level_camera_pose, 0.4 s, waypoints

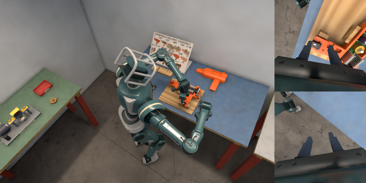R 321 1345 685, -1 100 0, 96 1 27, 48. L 216 1364 903, 1 100 0, 34 -1 94, 47. Base. Camera 1471, -10 80 60, 99 12 0
R580836421499600500596501527048 L554841476501600500534499594047 B500500500

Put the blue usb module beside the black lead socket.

R593843438499600500594501466048 L547838486500600500476500597047
